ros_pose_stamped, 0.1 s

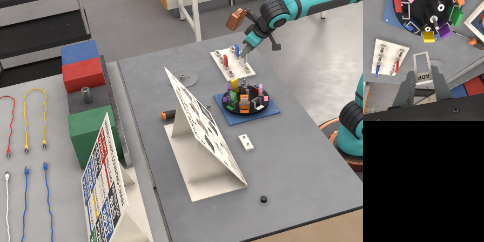R 552 78 1079, 45 -31 -83, 56 83 0, 29. Camera 632 1678 2041, 10 -78 -62, -99 -3 -12
pose: {position: {x: 0.5525, y: 0.0784, z: 1.0786}, orientation: {x: 0.283, y: 0.915, z: -0.085, w: 0.275}}
gripper: {position: 0.0288}

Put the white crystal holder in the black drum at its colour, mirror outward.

pose: {position: {x: 0.5351, y: 0.1367, z: 1.0704}, orientation: {x: 0.365, y: 0.886, z: -0.112, w: 0.262}}
gripper: {position: 0.0188}
